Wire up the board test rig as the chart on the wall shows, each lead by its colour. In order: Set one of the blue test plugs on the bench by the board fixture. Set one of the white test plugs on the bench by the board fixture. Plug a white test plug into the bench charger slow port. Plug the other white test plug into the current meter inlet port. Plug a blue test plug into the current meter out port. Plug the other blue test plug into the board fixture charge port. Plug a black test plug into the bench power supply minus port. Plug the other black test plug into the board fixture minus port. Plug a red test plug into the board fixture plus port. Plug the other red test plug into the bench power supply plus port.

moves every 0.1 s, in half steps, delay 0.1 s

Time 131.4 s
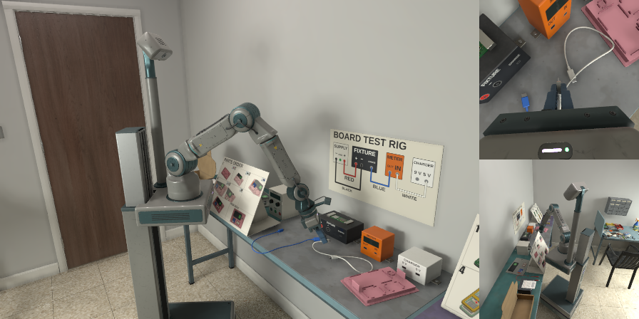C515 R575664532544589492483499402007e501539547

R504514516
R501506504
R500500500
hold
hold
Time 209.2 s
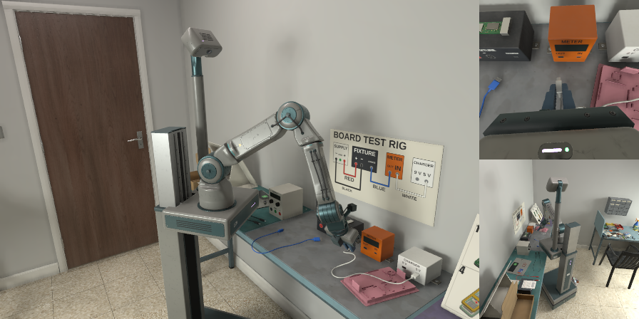C515 R595661511546582534559501420011e543538528

R531526478501512498500
R523532498
R520524512
R519510514
R514502510
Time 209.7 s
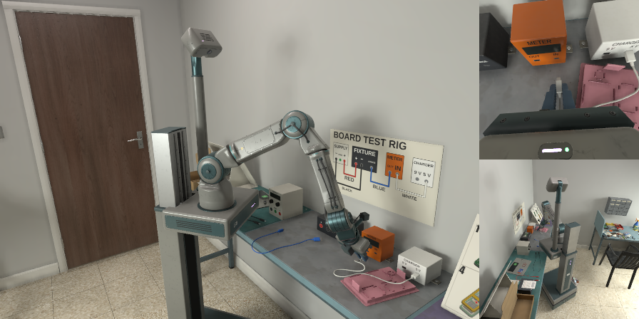C515 R603667505549582530552500414011e547545526

hold
hold
hold
hold
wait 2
R510500507
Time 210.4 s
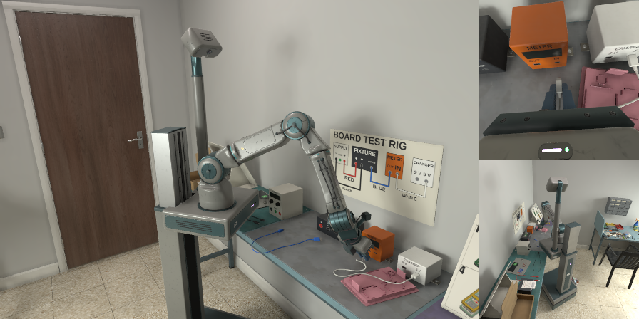C515 R605667507549582530552500414011e547546527

R521500512500498500500
R526500518
R524500517500498500500
R523500515
R520500512
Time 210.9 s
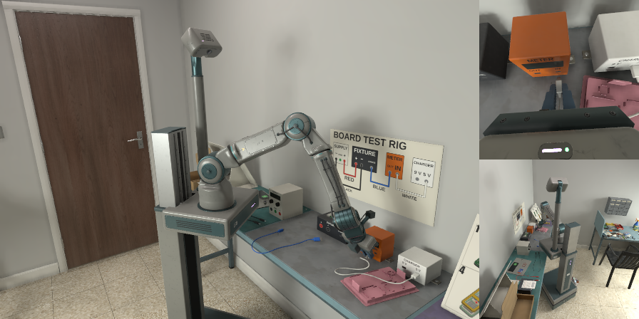C515 R610667510549582531553500415011e549547529

R518500511
R516500511
R518500511
R521500514
R520500512
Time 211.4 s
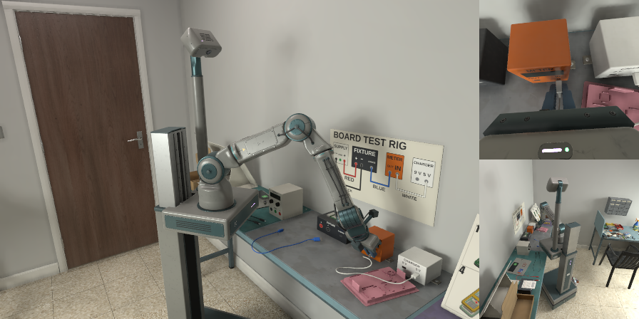C515 R613667511548582530553500415011e550548530

R519500514
hold
hold
R503500503
R494500498
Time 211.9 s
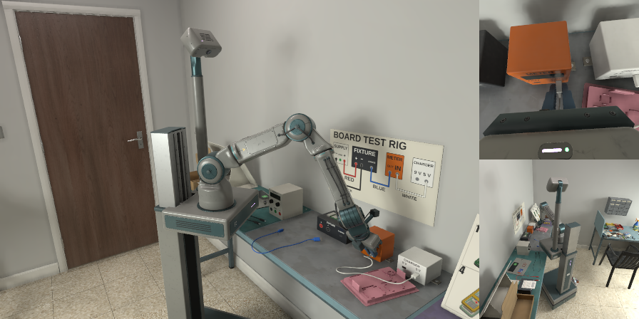C515 R614667512548583530553500415011e550548531

R492500498
hold
R494500498
R494500498
R494500498499498502510
R492500498499500502500
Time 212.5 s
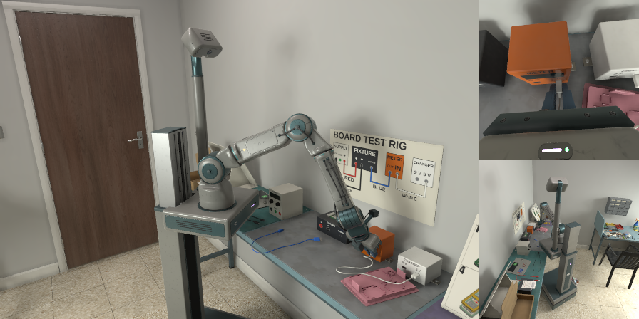C515 R614668512549581530553500415011e550548530

hold
hold
hold
R501498502500498500500
hold
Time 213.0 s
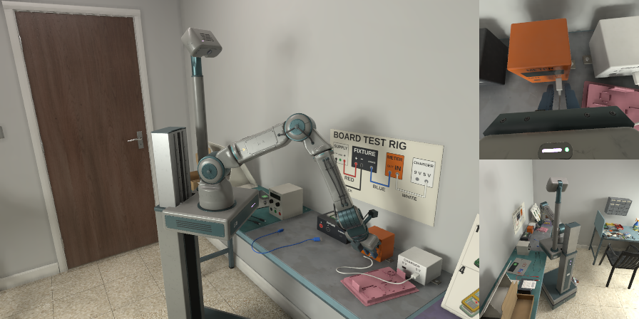C515 R613668511549582530553500415021e549548530

hold
hold
R495482496
R489464495
R479452500500504500500e481456517
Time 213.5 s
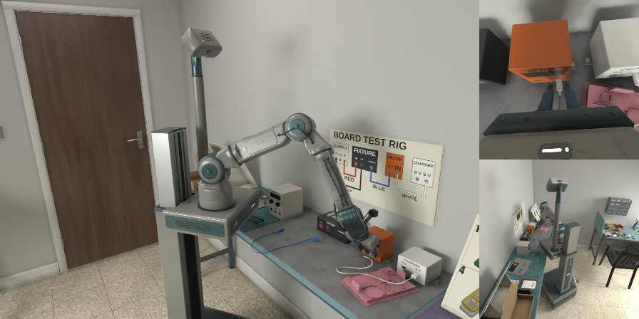C515 R613666511548582531553500415021e549547530

R469454514499510502500
R453472541499518502500
R439490562499526504500
R429502575498530506500
R428504577498532506517e483458566
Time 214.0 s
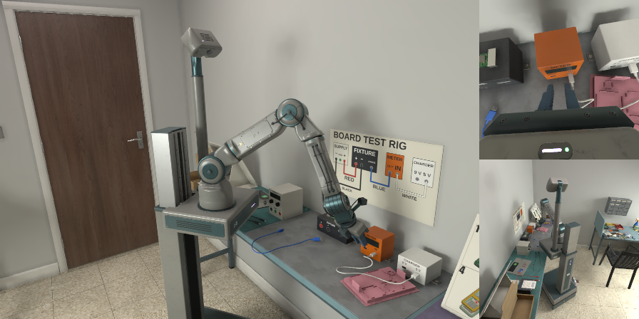C515 R603658518551583524543500410021e543534536

R428506577498532506500
R428506577498532506500
R429504575498532506500
R429504575499532504500
R430504572499530504500
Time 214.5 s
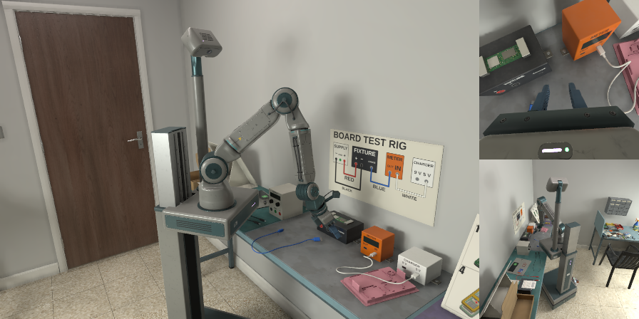C515 R585659538552585508515500401038e539525556

R433508566500528506500e480502615
R453520549501522504500e494524609
R473534530499512502500e511544586
R490540512e521550560
R498536501500502500500e520548545
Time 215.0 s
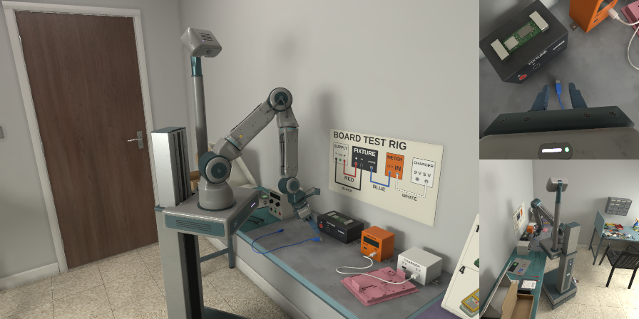C515 R571662553550587497494500400038e538529582

R500522500e513530527
hold
hold
hold
hold
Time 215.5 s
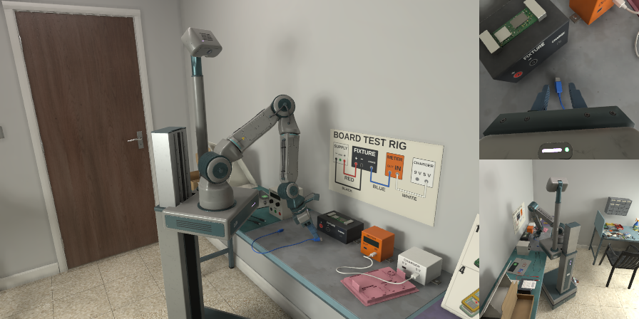C515 R571667553550587497494500400038e540535588

hold
hold
R504514501500496500487e508520515
R505526504500492500500e515540527
R505530504500492500500e516542523
R504524501
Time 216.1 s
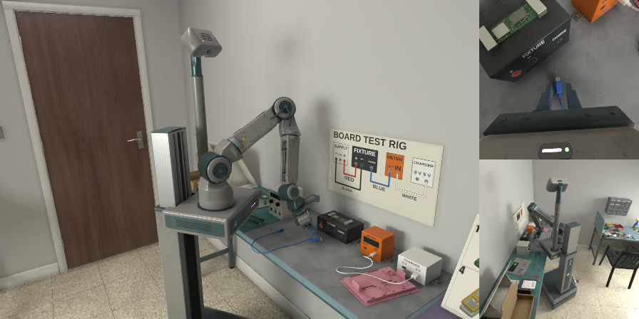C515 R572670554550587498496500400025e542539591

R501514498
hold
hold
R500500500500500500489
R500500500
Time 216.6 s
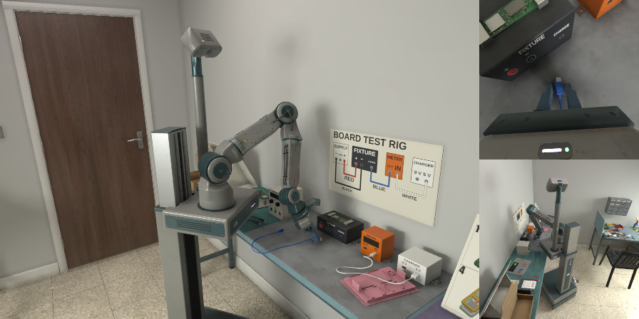C515 R572673554550587499498500400025e544543592

hold
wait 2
R500506500
R500512500500500500492
R500514500500500500492
R500514500499498502492
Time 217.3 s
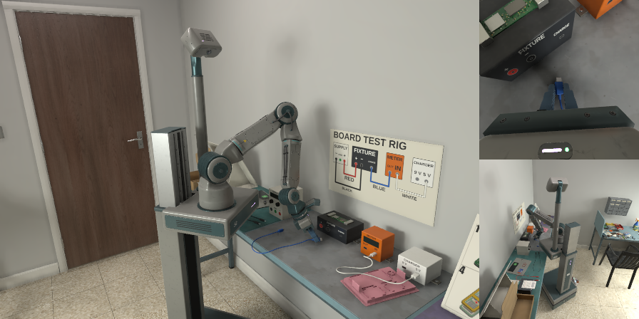C515 R572673554551586499498500400016e544544592

hold
hold
hold
hold
R500492500
R501472496
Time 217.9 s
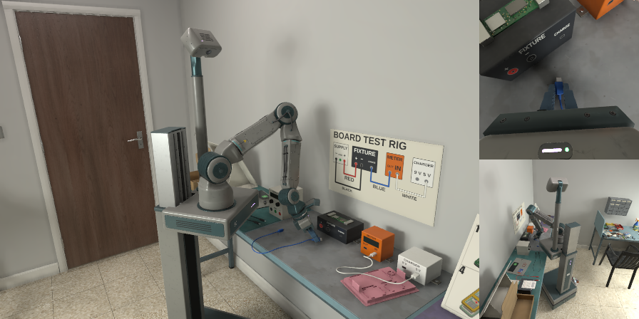C515 R572673554551586499499500400016e544544593

R515452477500492500500
R527446456500482500500
R546456432500472500500
R554466418499464498500
R557478408497460497500
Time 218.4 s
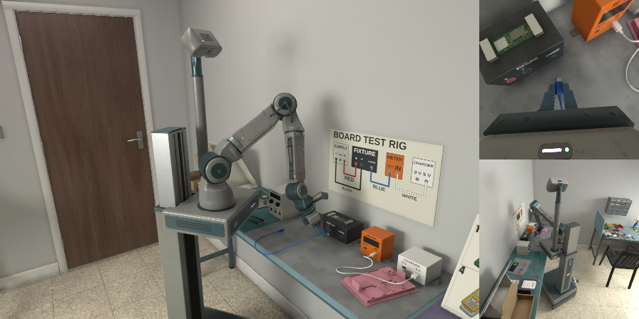C515 R579663544549587506513499401016e542533580

R556488406493460496500e527516420
R556496406491462495500e531532436
R556500412489464495500e528534444
R547506428489470495500
R538514446491478495500
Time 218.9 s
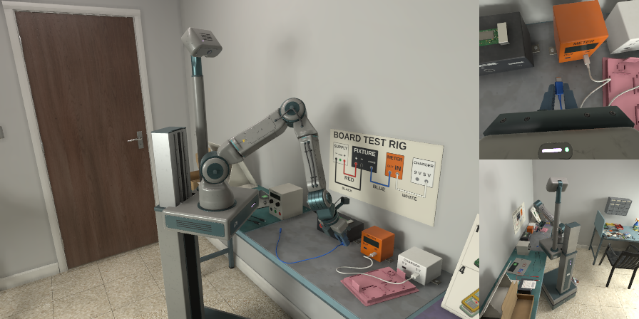C515 R593661520548586517545492411016e548537559

R527528477495488496500
R521538498
R520532512498500499500
R521514514
R513504512
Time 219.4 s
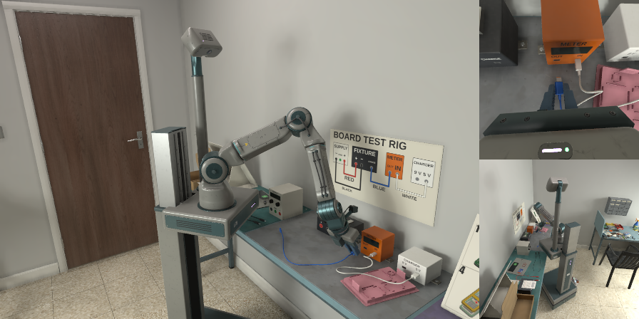C515 R599668516548586517552488416016e553546554

R505500504
hold
hold
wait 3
R500500500495500496500
R501500498488500492500
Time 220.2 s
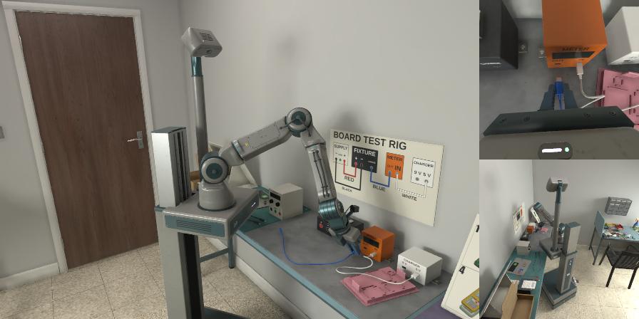C515 R601668517548586517552488415016e553547555

R502502501480500488500
R502502501473500484500
R502502501470500481500
R500502500468500481500e507536579
R501502498470500481500
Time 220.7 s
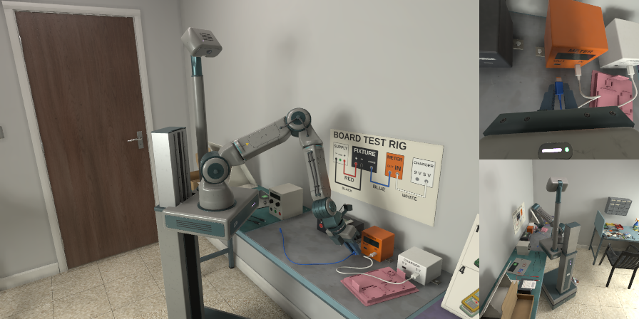C515 R601668517558582502550467420016e554548565

R501500498473500484500
R501500498480502488500
R500500500486502490500
R500500500
hold
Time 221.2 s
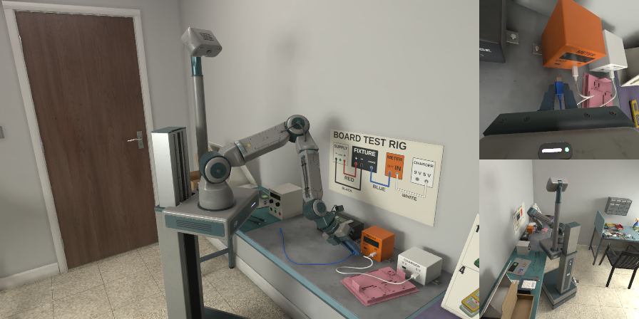C515 R601668517567573487544446428016e555557580

hold
hold
R500500500
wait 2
R509498507500498500500
R519498514
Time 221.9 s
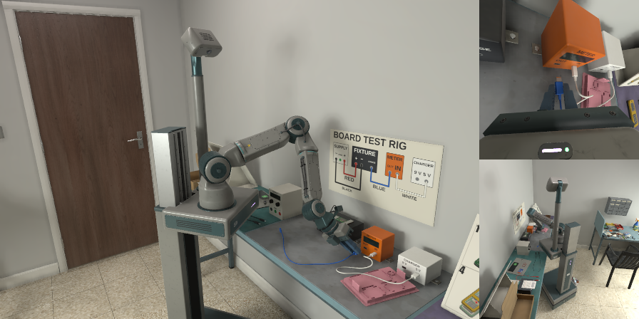C515 R601668517568572485543444429016e555558581

R522498517
R521498514500498500500
R520498512
R518498511
R518498511
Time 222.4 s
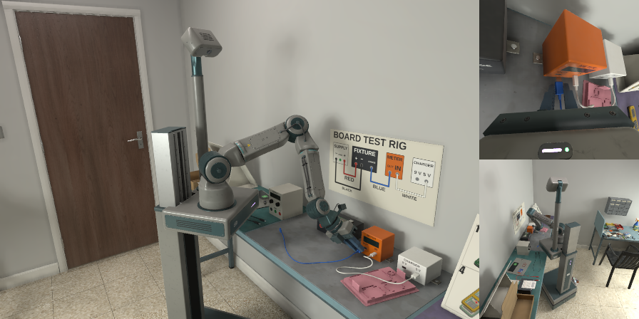C515 R606668520568572486544444430016e554557582

R516500511
R520500512
R521500514
R521500512
R519500514
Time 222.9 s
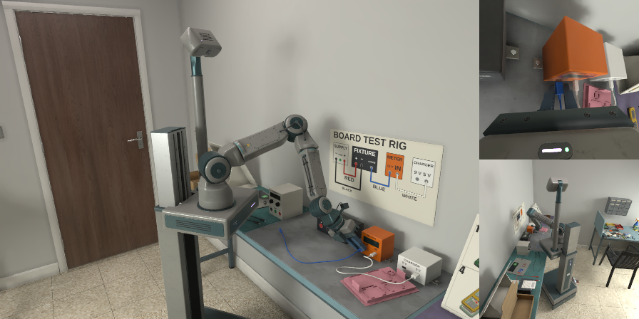C515 R608668522567573485544444430016e554557583

hold
R519500514
hold
R512500510
R505500504
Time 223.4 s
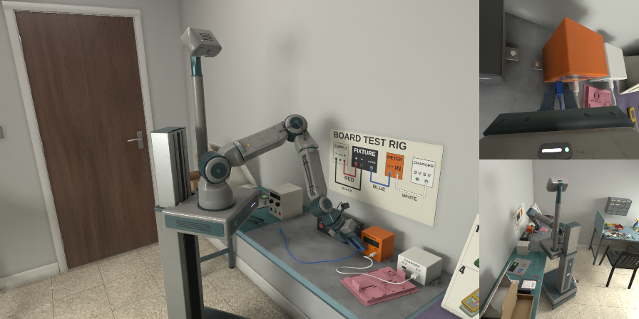C515 R609668522567573484544444430016e554557584

R500500500
R494500498
R495498496
R494498498
R494498498
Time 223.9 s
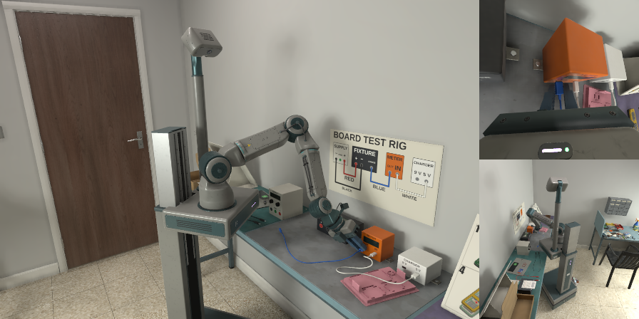C515 R609668522568572486544444430016e554557583

R494498498500500500500
hold
R493498496
R495498496
R498498499
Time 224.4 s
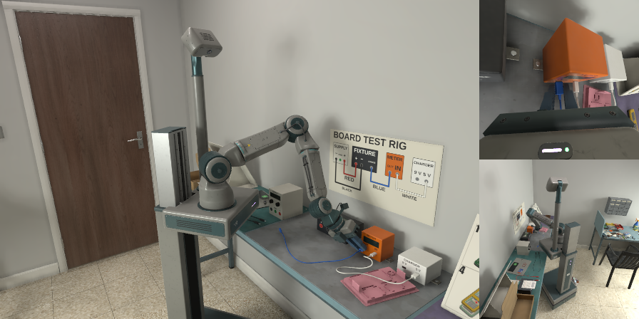C515 R609668522568572486544444430016e554557583

R505500504
R510500507
R516500511
R516500511
hold
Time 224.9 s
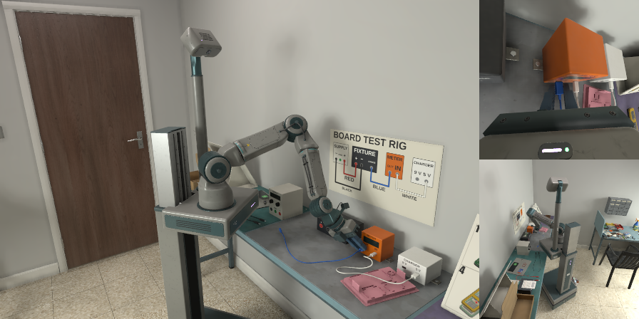C515 R609668522567572485544444430016e554557583

R514500508
hold
R514500510
hold
R512500508
R503500503
R496500499
